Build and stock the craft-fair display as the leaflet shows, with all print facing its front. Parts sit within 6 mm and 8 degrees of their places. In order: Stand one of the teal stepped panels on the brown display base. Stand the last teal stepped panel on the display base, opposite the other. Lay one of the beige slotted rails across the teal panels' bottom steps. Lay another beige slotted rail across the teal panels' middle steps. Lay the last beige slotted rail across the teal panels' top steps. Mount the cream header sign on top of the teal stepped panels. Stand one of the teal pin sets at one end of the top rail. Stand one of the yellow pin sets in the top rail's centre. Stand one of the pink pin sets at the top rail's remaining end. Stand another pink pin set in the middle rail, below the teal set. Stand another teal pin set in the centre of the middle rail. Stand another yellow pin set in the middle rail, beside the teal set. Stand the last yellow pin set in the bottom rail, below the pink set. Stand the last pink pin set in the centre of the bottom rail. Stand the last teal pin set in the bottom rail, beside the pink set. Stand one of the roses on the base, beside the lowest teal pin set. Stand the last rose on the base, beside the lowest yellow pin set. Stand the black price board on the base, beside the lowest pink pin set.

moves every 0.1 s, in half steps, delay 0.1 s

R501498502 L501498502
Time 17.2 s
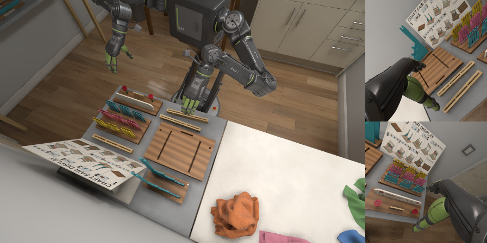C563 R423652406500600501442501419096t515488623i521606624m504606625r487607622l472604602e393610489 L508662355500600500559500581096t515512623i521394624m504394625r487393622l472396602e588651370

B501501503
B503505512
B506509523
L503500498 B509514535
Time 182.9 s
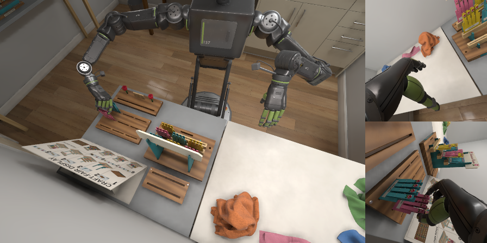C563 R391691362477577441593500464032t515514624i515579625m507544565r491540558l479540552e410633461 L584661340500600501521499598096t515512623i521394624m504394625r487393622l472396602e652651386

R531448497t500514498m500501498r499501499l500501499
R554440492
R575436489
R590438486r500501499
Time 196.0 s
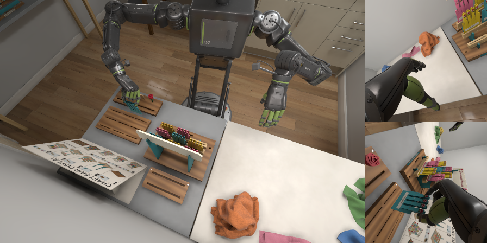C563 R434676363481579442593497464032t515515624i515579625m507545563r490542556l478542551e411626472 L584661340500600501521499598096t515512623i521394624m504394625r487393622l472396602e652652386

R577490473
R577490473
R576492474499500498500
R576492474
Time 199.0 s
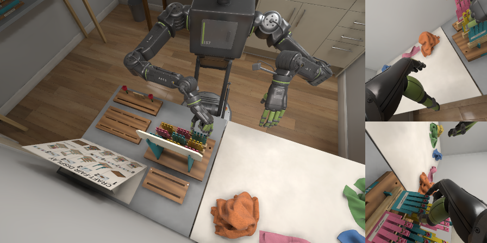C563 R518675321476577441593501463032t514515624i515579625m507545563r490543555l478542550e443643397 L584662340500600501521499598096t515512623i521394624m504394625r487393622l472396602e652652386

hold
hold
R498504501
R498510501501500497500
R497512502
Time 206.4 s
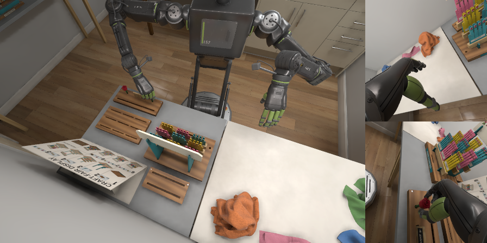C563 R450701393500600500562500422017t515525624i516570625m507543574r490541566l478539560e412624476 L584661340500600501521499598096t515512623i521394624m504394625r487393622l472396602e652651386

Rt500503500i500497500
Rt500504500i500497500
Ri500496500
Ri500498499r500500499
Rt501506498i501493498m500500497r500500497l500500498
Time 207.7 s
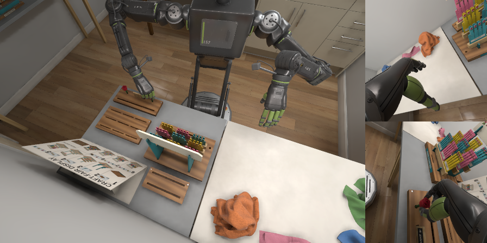C563 R450701393500600500562500422010t515530624i515567625m507543568r490540560l479540555e412624476 L584661340500600501521499598096t515512623i521394624m504394625r487393622l472396602e652651386

R503464501
R512454493m500500497l500501498
R525454484502500499500m500501498r499501499
R547454466
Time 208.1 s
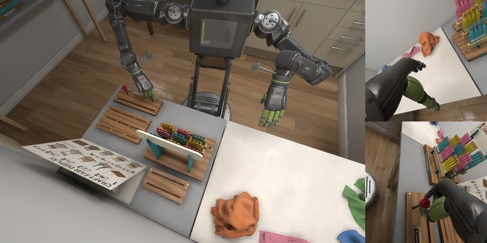C563 R450696393500600499562500422010t515530624i515567625m507544565r490541557l479541553e412623478 L584661340500600501521499598096t515512623i521394624m504394625r487393622l472396602e652651386

R568454451
R579458442m500501499r500501499l500501499
R584464441e495538402
R585470440
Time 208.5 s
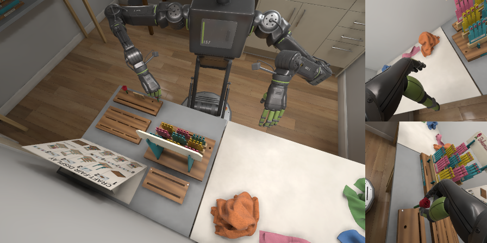C563 R464686382500600500563500422011t515530624i515566625m507545563r490542557l478541551e410630465 L584661340500600500521499598096t515512623i521394624m504394625r487393622l472396602e652651386

R585472440
R585478440
R585480440
R585482440
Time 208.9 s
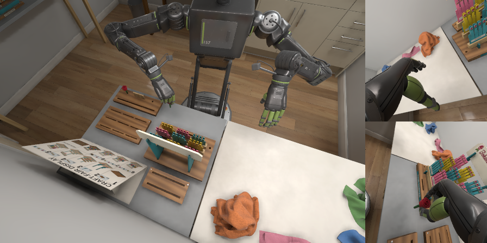C563 R482680369500600501563501422011t515530624i515566625m507545563r490543556l478542551e413637440 L584662340500600501521499598096t515512623i521394624m504394625r487393622l472396602e652652386

R584484438
R583488437e557504399
R581492438
R580494436
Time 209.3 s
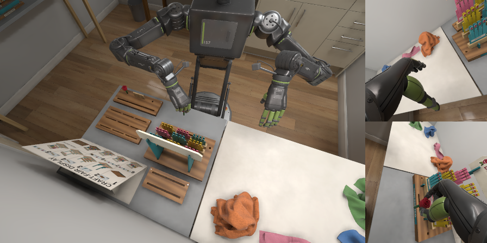C563 R501677354500600501563501422011t515530624i515567625m507545563r490543556l478542551e424640416 L584662340500600501521499598096t515512623i521394624m504394625r487393622l472396602e652652386

R579498434
R578504433
R574510430
R568520427
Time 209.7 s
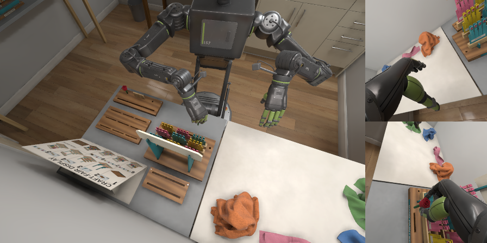C563 R519677339499600501563501422011t515530624i515567625m507545563r490543556l478542551e441641398 L584662340500600501521499598096t515512623i521394624m504394625r487393622l472396602e652652386

R558530426
R537546430
R514558439500500500500t500509498i502489497e551518483
R500552462e531516493
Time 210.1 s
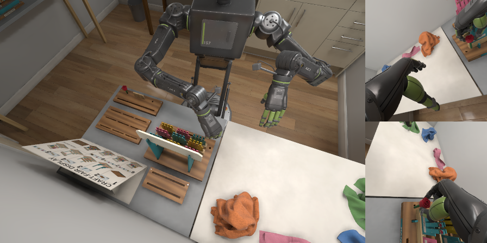C563 R532684323499600501563501422011t515530624i515567625m507545563r490543556l478542551e458644389 L584662340500600501521499598096t515512623i521394624m504394625r487393622l472396602e652652386

R496538486
R494522499
R497506502
hold
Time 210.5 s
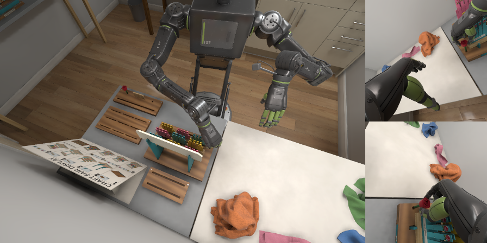C563 R533693317499600501563502422011t515529624i515566625m507545563r490543556l478542551e462647388 L584662340500600501521499598096t515512623i521394624m504394625r487393622l472396602e652651386

hold
hold
hold
R495498503
hold
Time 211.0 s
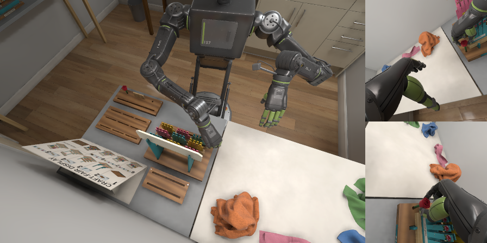C563 R533693317499600501563501422011t515529624i515566625m507545563r490543556l478542551e462647388 L584662340500600501521499598096t515512623i521394624m504394625r487393622l472396602e652651386

hold
hold
R499502503497500499500
R500508504494500499500
R498512504
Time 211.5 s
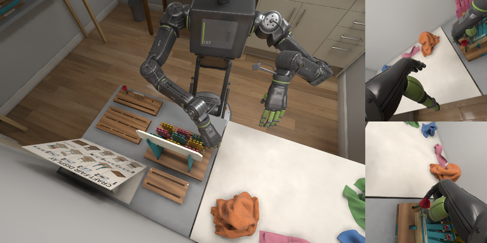C563 R533694317499600500563500422011t515529624i515566625m507545563r490543556l478542551e462647388 L584662340500600501521499598096t515512623i521394624m504394625r487393622l472396602e652651386

R497510502
R497512502
R499514503
R499514503
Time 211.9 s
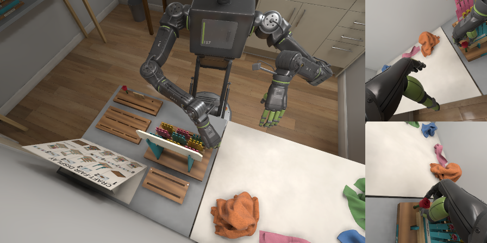C563 R532697317500600498563499422011t515529624i515566625m507545563r490543556l478542551e461649389 L584662340500600501521499598096t515512623i521394624m504394625r487393622l472396602e652651386

R499512503
R498506501
hold
R499498503
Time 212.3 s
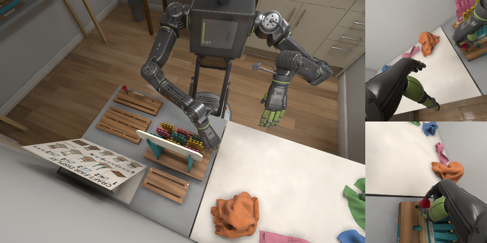C563 R532700317500600499563499422011t515529624i515566625m507545563r490543556l478542551e462651389 L584662340500600501521499598096t515512623i521394624m504394625r487393622l472396602e652651386

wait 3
Rt501505499i501495499
Rt499500500i500499500
Rt500498500i500502500
Rt500496500i500504500
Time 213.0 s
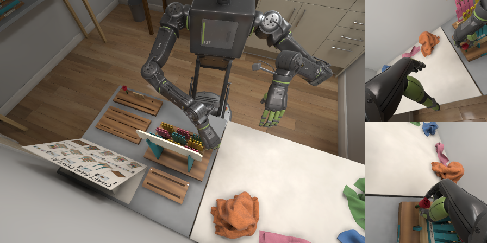C563 R533700317500600498563499422013t514528624i516567625m507545563r490543556l478542551e462651389 L584662340500600501521499598096t515512623i521394624m504394625r487393622l472396602e652651386

Rt500496500i500504500
Rt500496500m500500501
Rt501497500m500499505r500498503l500499501
Rt501497500i500501500m500499506r500498506l500499504
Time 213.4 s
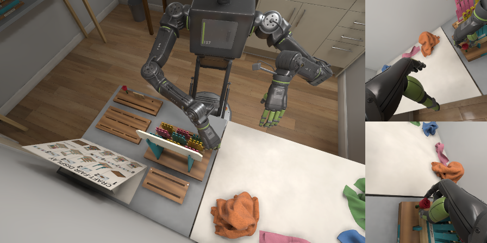C563 R533700317500600498563499422019t514524624i515571625m507545563r490543556l478542551e462651389 L584662340500600501521499598096t515512623i521394624m504394625r487393622l472396602e652651386

Rm499500506r500499505l500498504
Ri500501500m499500506r500500503l501498506
Rm500499505r500500502
Rm500500502r500500502l501499504
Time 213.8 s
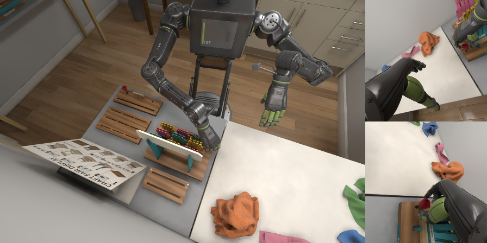C563 R533700317500600498563499422021t515522624i515572625m506544570r490541561l478540555e462651389 L584662340500600501521499598096t515512623i521394624m504394625r487393622l472396602e652651386

Rm500500502r500500502
R498484504r500500502
R498462504r500500502l500500501
R497442507500502500500t500497500i500503500m500500501r500500502
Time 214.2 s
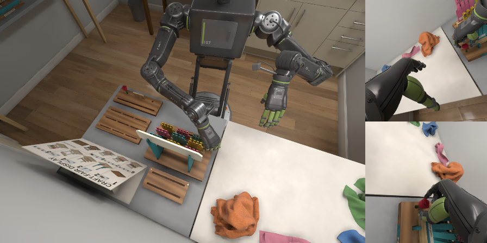C563 R532698317500600498563499422021t515521624i515572625m506544573r490541564l479539559e461650389 L584662340500600501521499598096t515512623i521394624m504394625r487393622l472396602e652651386

R493430519502506499500
R488422533501512497500e469462503
R479416546501516497500
R467418556502518496500
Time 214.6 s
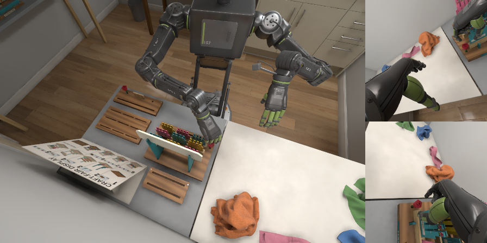C563 R531682322501600499557498418025t515519624i515575625m506544574r490541566l478539560e457644389 L584662340500600501521499598096t515512623i521394624m504394625r487393622l472396602e652651386

R454428562501520494500
R441442567501522494500
R430456569502522496500
R426470570502520496500
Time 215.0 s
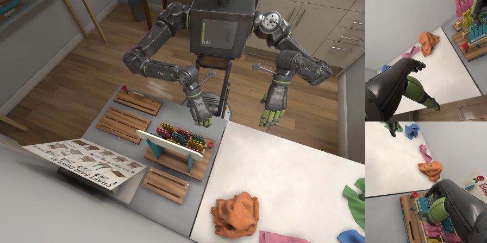C563 R520668336504600498543497410026t515519624i515575625m506544574r490541566l478539560e444638395 L584662340500600501521499598096t515512623i521394624m504394625r487393622l472396602e652652386

R421480570502520496500e431490564
R418488569502520496500e430488574
R415494567502520496500
R415502567503518498500
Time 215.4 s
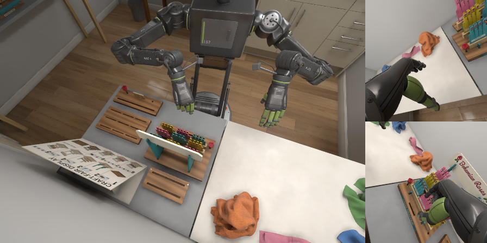C563 R503664351507600498529496404026t515519624i515575625m506544574r490541566l478539560e428635409 L584662340500600501521499598096t515512623i521394624m504394625r487393622l472396602e652651386

R415506564503518498500
R414508563502518496500
R414512563502518496500
R415514560501516497500
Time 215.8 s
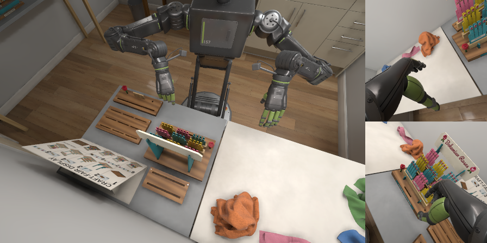C563 R484666364510600498515497401026t515519624i515575625m506544574r490541566l478539560e416635431 L584662340500600501521499598096t515512623i521394624m504394625r487393622l472396602e652651386

R415518560502516499500
R415520560502516499500
R415522557501516497500
R414524555501516497500
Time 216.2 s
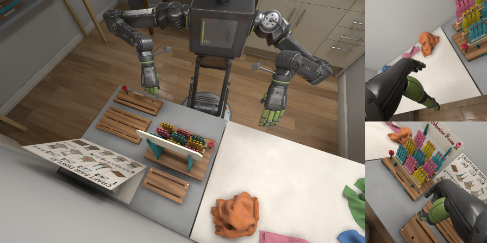C563 R465670377511599497502497400026t515519624i515575625m506544574r490541566l478539560e410629459 L584661340500600501521499598096t515512623i521394624m504394625r487393622l472396602e652651386

R414526555501516497500e521460607
R414528555501516497500e529468595
R415530553501516497500e531466584
R415530553501516497500
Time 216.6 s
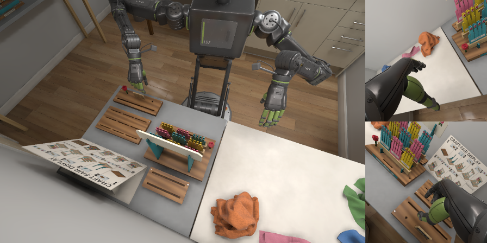C563 R448676388513599497491498400026t515519624i515575625m506544574r490541566l478539560e414621484 L584662340500600501521499598096t515512623i521394624m504394625r487393622l472396602e652651386

R415534553503516498500
R416534550502518499500
R416538547501518497500
R417540544501516497500
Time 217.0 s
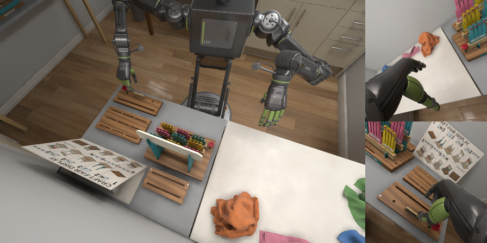C563 R427684400515599495476499403026t515519624i515575625m506544574r490541566l478539560e421613497 L584661340500600500521500598096t515512623i521394624m504394625r487393622l472396602e652651386

R418542542502516499500e508498514
R429538534502516499500
R449528524501512497500
R471516513502506499500
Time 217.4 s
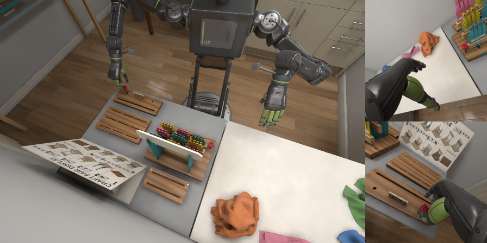C563 R410693408517598494465500406026t515519624i515575625m506544574r490541566l478539560e423612500 L584661340500600500521500598096t515512623i521394624m504394625r487393622l472396602e652652386

R489504505
hold
hold
hold
R503498501
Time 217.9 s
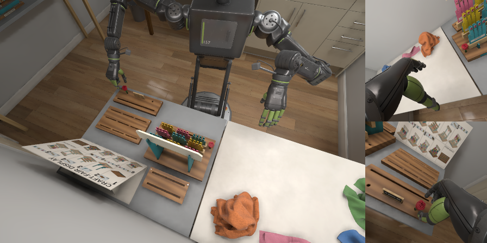C563 R407695409517598494464501407026t515519624i515575625m506544574r490541566l478539560e423612500 L584661340500600500521500598096t515512623i521394624m504394625r487393622l472396602e652652386

R504506500
R506518499498502501500
R506526499499502503500
R504526500
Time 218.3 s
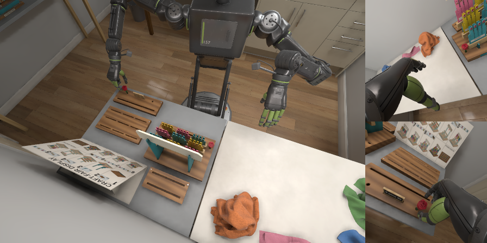C563 R408698409516598494463500407026t515519624i515575625m506544574r490541566l478539560e422612499 L584661340500600500521500598096t515512623i521394624m504394625r487393622l472396602e652652386

R503520501
hold
hold
hold
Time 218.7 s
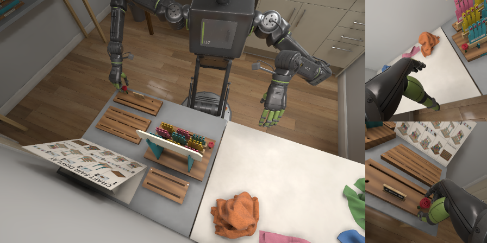C563 R408702409516599494463500407026t515519624i515575625m506544574r490541566l478539560e421613497 L584661340500600500521499598096t515512623i521394624m504394625r487393622l472396602e652652386

Rt500505500i499496500
hold
Rt500505500i500496500
Rt500504500i500495500
Rt500503500
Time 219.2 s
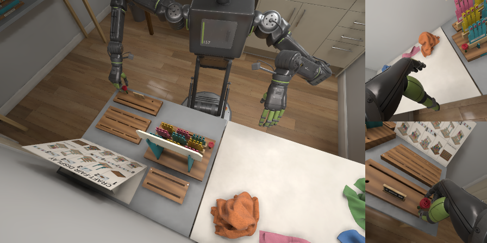C563 R408701409516599494463500407019t515524624i515571625m506544574r490541566l478539560e421613497 L584661340500600500521499598096t515512623i521394624m504394625r487393622l472396602e652652386

Rt500503500i500496500
Rt500503500i500495500
Rt500503500
Rt500504500i500495500
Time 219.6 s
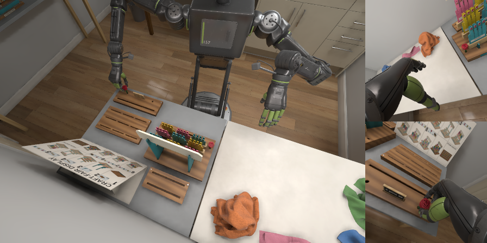C563 R408701409516599494463500407013t515527624i515567625m506544574r490541566l478539560e421613497 L584661340500600500521500598096t515512623i521394624m504394625r487393622l472396602e652652386

Rt500502499i500497499
Rt500506498i501493498m500500498r500500498l501500498
Rt501509497i502490497m500500497r500500497
Rt501510498l501500497
Rt501510498m500500497r500500497l501500497
